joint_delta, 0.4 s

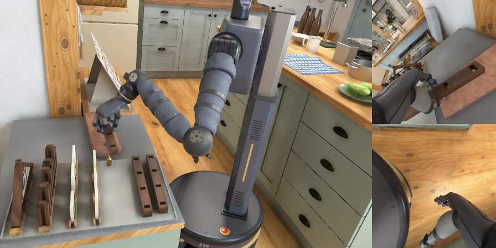R joints 21 26 -126 40 -125 12 -94, 121 -309 288, -65 16 -74, 69 -29 -66, 96, tips 15 -12 123, 21 106 124, 4 106 125, -13 107 122, -28 104 102. L joints -2 51 -2 130 23 -94 59, 430 377 799, -1 0 -100, -84 -54 0, 22, tips 15 -28 124, 24 -65 126, 6 -65 125, -10 -43 56, -22 -42 51. Torso joints 602. Base. Camera -10 1325 1413, 14 -87 -48, -97 -22 12

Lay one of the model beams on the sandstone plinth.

R500500501500498500501500 L708375302421393405525485t503472490i498516495m500513495r500500500l501500500 B500500500
